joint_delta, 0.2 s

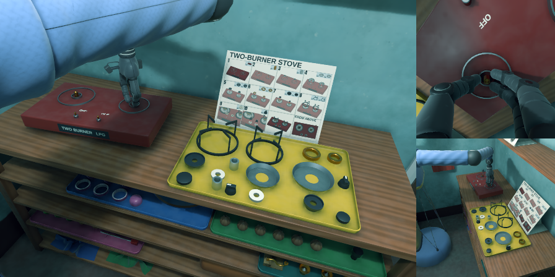R joints 89 15 -102 81 -78 1 106, 834 11 106, 0 0 -100, 64 77 -1, 18, tips 0 -21 176, 15 19 178, -15 19 178. Torso joints 756. Base. Camera 13 -562 677, 75 24 -61, 33 -94 5

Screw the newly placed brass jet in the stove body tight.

R524496464505526526270500t500500500i500500500m500500500 T495 B500500500
